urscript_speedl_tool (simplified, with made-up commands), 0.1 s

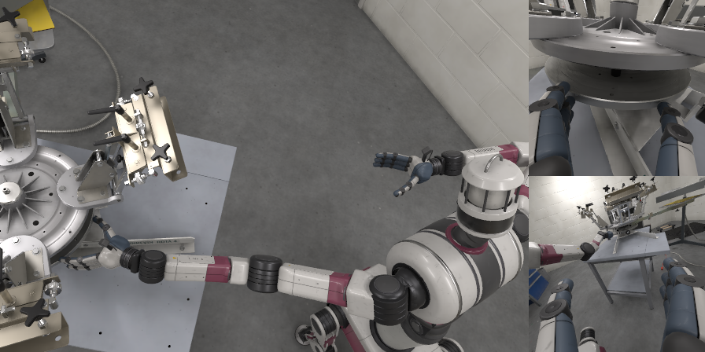R 612 1061 631, -96 14 -23, -20 23 95, 126, tips 0 -75 145, 23 74 147, 0 74 147, -23 74 147. L -319 1181 388, -90 26 36, 37 0 93, 124, tips 0 71 146, 23 -74 147, 0 -70 148, -23 -74 147. Camera 2042, 16 86 48, 98 -18 0

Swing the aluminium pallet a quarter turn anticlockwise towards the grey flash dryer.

right: speedl(in_tool([0.000, 0.000, 0.000, 0.00, 0.00, 0.00]), a=5)
right: rq_move(0)
right: set_thumb([0.000, 0.000, 0.000])
right: set_index([0.000, 0.000, 0.000])
right: set_middle([0.000, 0.000, 0.000])
right: set_ring([0.000, 0.000, 0.000])
left: speedl(in_tool([-0.009, 0.002, -0.039, 0.00, 0.00, 0.00]), a=5)
left: rq_move(16)
left: set_thumb([0.000, 0.016, -0.003])
left: set_index([0.000, 0.000, 0.000])
left: set_middle([0.000, -0.020, -0.007])
left: set_ring([0.000, 0.000, 0.000])
